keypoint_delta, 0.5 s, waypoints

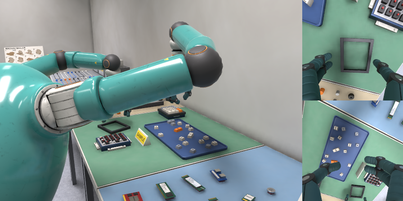R 96 244 892, 0 100 0, -63 0 -78, 51, tips 0 -35 132, 12 33 133, -12 33 133. L -166 362 1096, 1 100 -1, -77 0 -64, 100, tips 0 59 146, 12 -58 147, -12 -58 147. Base. Camera 417, -1 26 97, 100 3 0

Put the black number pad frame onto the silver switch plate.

R500501500497499497503499504t500500500i500500500m500500500 L491509498508499506492499493t500495500i500505500m500505500 B500500500
